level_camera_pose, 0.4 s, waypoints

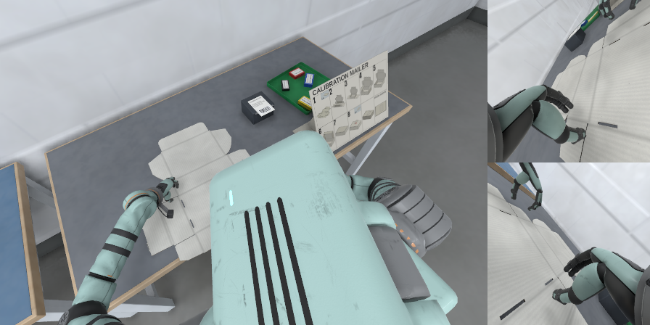R -23 773 445, -29 93 23, -71 -37 60, 36, tips 12 15 105, 18 63 105, 4 64 105. L -304 782 375, -1 99 15, -20 14 -97, 41, tips 13 -13 104, 18 -65 106, 4 -66 105. Base. Camera 842, -4 84 54, 100 5 0
R494693361471593523429463560036t500500500i500500500m500500500 L424695344499599515480514403041t500500500i500500500m500500500 B500500500

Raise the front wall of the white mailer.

R491694327460588527428452550036 L442698343500600504442503419040
